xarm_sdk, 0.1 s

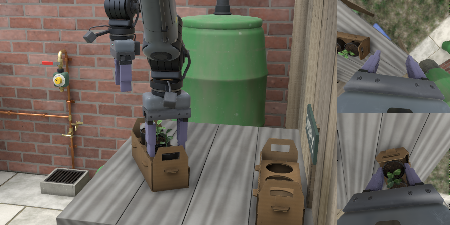R 58 -199 82, 0 0 -100, -100 6 0, 58. L 36 101 162, 0 0 -100, 6 100 0, 72. Base. Camera -243 -1081 439, 31 91 -28, 94 -33 0
right.set_servo_cartesian([57.9, -199.0, 81.6, 179.9, -0.2, -93.5])
right.set_gripper_position(524)
left.set_servo_cartesian([35.5, 101.0, 162.4, 179.8, 0.0, 176.5])
left.set_gripper_position(647)
base.move(0.0, 0.0, 0.0)

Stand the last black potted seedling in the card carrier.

right.set_servo_cartesian([58.1, -198.6, 81.4, 179.9, -0.1, -93.5])
right.set_gripper_position(677)
left.set_servo_cartesian([35.5, 100.9, 162.5, 179.9, 0.0, 176.5])
base.move(0.1, 0.0, 0.0)
